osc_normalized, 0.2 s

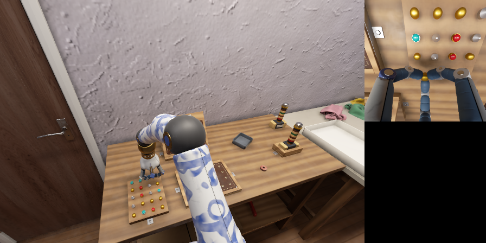R 549 105 50, 0 0 -100, 52 86 0, 11, tips 0 -14 131, 11 6 132, -12 6 132. Base. Camera 24 123 729, 78 -26 -57, -32 -95 0

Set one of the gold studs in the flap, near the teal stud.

[-0.114, -0.249, 0.013, 0.000, 0.000, 0.000, 1.00, 0.000, 0.000, 0.000, 0.000, 0.000, 0.000, 0.000, 0.000, 0.000, 0.000, 0.000, 0.000]
